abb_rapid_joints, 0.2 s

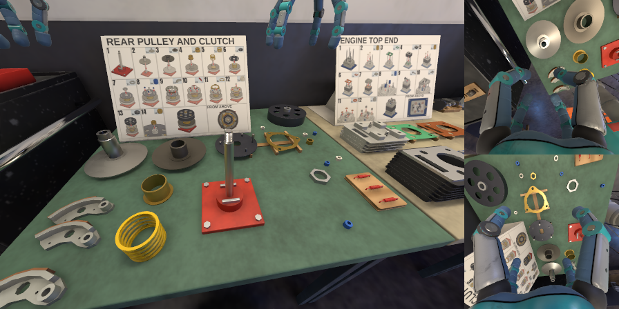R joints 107 52 -99 86 -66 78 106, 512 -202 260, 0 0 -100, -56 83 0, 118, tips 0 -66 123, 65 0 123, 0 65 123, -65 0 123. L joints 115 60 -112 93 -60 73 -26, 490 258 267, -1 0 -100, 34 -94 0, 51, tips 0 34 124, 31 0 124, 0 -31 124, -31 0 124. Torso joints 465. Base. Head -9 38. Camera 162 -14 271, 78 -13 -62, -16 -99 0
T_ROB_R: MoveAbsJ [107.3,52.3,-99.0,86.4,-65.8,78.1,105.6], vmax, fine, tool0;
T_ROB_R: g_MoveTo 118.2;
T_ROB_R: Set_thumb [0.0,-66.1,123.3];
T_ROB_R: Set_index [65.5,0.0,123.2];
T_ROB_R: Set_middle [0.0,65.5,123.2];
T_ROB_R: Set_ring [-65.5,0.0,123.2];
T_ROB_L: MoveAbsJ [115.5,60.5,-112.0,93.4,-59.9,72.8,-26.5], vmax, fine, tool0;
T_ROB_L: g_MoveTo 51.5;
T_ROB_L: Set_thumb [0.0,34.0,123.7];
T_ROB_L: Set_index [30.9,0.0,123.6];
T_ROB_L: Set_middle [0.0,-30.9,123.6];
T_ROB_L: Set_ring [-30.9,0.0,123.6];
Set_torso [465.1];
Set_base [0.0,0.0,0.0];
Set_head [-9.3,38.0];

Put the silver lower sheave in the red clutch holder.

T_ROB_R: MoveAbsJ [102.7,50.5,-101.0,85.4,-69.1,72.8,99.7], vmax, fine, tool0;
T_ROB_R: g_MoveTo 117.9;
T_ROB_R: Set_thumb [0.0,-66.0,123.3];
T_ROB_R: Set_index [65.8,0.0,123.1];
T_ROB_R: Set_middle [0.0,65.9,123.1];
T_ROB_R: Set_ring [-65.8,0.0,123.1];
T_ROB_L: MoveAbsJ [111.3,56.9,-114.9,92.8,-62.2,65.6,-21.5], vmax, fine, tool0;
T_ROB_L: g_MoveTo 40.7;
T_ROB_L: Set_thumb [0.0,31.0,123.7];
T_ROB_L: Set_index [28.9,0.0,123.6];
T_ROB_L: Set_middle [0.0,-28.9,123.6];
T_ROB_L: Set_ring [-28.9,0.0,123.6];
